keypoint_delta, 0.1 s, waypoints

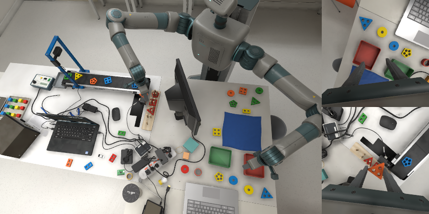R -202 1075 574, -1 100 0, -37 0 93, 57. L 412 1146 143, 0 100 0, -93 0 -37, 80. Base. Camera 1265, -8 91 41, 100 9 0

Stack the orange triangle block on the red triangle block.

R527534453492499506510500491 L500500500 B501500500
